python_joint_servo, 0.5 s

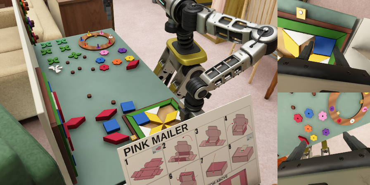R joints 101 50 -81 119 -75 102 -109, 360 -180 251, 0 0 -100, 0 -100 0, 110. L joints 83 122 -109 114 -97 65 4, 167 537 35, 0 0 -100, -20 98 0, 60. Torso joints 400. Base. Camera 516 1053 731, -20 -73 -65, -96 26 0
right.servo_j([1.761, 0.881, -1.408, 2.085, -1.308, 1.777, -1.900])
right.gripper.move(0.110)
left.servo_j([1.447, 2.125, -1.902, 1.988, -1.694, 1.143, 0.077])
left.gripper.move(0.060)
torso.move(0.400)
base.move(0.000, 0.000, 0.000)

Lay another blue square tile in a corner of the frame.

right.servo_j([1.757, 0.882, -1.411, 2.086, -1.313, 1.773, -1.901])
left.servo_j([1.484, 2.077, -1.811, 2.016, -1.672, 1.266, -0.003])
left.gripper.move(0.066)
torso.move(0.402)
